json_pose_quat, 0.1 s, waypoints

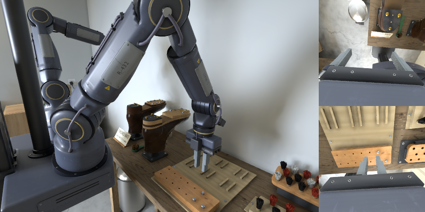R 387 -369 118, 0 0 -100, -1 -100 0, 21. L 363 257 341, 0 0 -100, 0 -100 0, 110. Base. Camera -43 -671 473, 61 75 -27, 78 -63 0
{"right": {"position": [0.387, -0.369, 0.118], "rotation": [0.001, -1.000, 0.004, 0.002], "gripper": 0.021}, "left": {"position": [0.363, 0.257, 0.341], "rotation": [0.000, 1.000, 0.000, -0.001], "gripper": 0.110}, "base": [0.000, 0.000, 0.000]}

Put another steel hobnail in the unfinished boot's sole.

{"right": {"position": [0.375, -0.392, 0.061], "rotation": [-0.001, -1.000, 0.002, -0.002]}}
